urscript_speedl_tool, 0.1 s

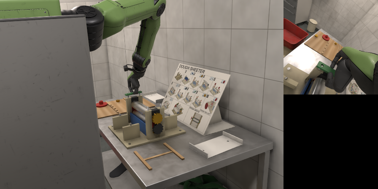R -65 374 1279, 1 100 -2, -38 2 92, 6, tips 18 32 106, 19 60 108, 7 45 63, -10 43 56. Base. Camera 533, -2 28 96, 100 6 0

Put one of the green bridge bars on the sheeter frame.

speedl(in_tool([0.000, 0.000, 0.007, 0.00, 0.00, 0.00]), a=5)
rq_move(255)
set_thumb([0.012, 0.003, 0.002])
set_index([0.000, 0.000, 0.000])
set_middle([0.000, 0.000, 0.000])
set_ring([0.000, 0.000, 0.000])
set_base([0.000, 0.000, 0.00])
